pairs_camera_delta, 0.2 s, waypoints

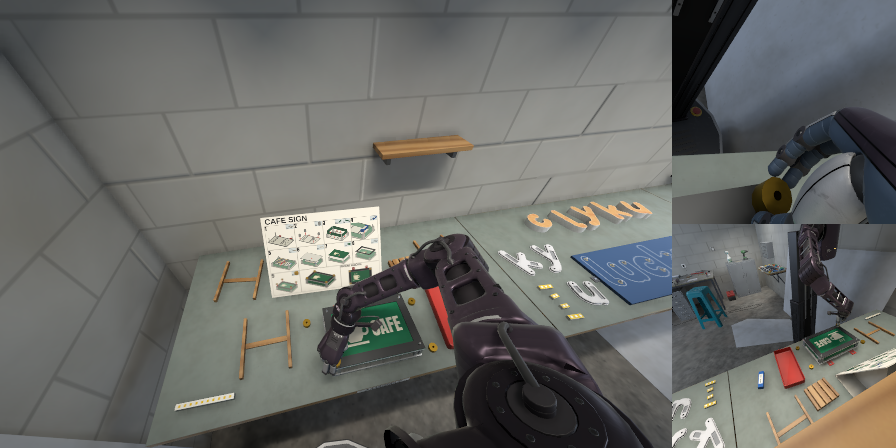R 0 377 642, 1 74 67, -54 57 -62, 26, tips 13 19 104, 20 58 105, 5 58 105, -8 34 54, -18 32 49. Base. Head -28 42. Camera 1607, 0 -74 -67

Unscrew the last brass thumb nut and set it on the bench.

position x=+0 y=+0 z=-1 rotation rx=+0.0 ry=+16.3 rz=+14.8 grip=-8 thumb thumb_x=+0 thumb_y=+4 thumb_z=+0 index index_x=+0 index_y=-4 index_z=+0 middle middle_x=+0 middle_y=-4 middle_z=+0 ring ring_x=-1 ring_y=+0 ring_z=+2 little little_x=+0 little_y=+0 little_z=+1 | base forward=+0 left=+0 turn_left=+0.0
